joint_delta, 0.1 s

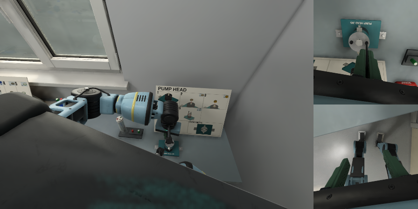R joints 36 -1 -82 109 30 -111 75, 171 77 128, 1 0 -100, 30 -95 0, 70. L joints 68 27 -88 99 61 -82 80, 390 96 126, 1 0 -100, -12 99 -1, 4. Torso joints 518. Base. Head 22 48. Camera 83 30 721, 62 25 -74, 37 -93 0

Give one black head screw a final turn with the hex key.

R499500500499500501500500 L533491454496524528220496
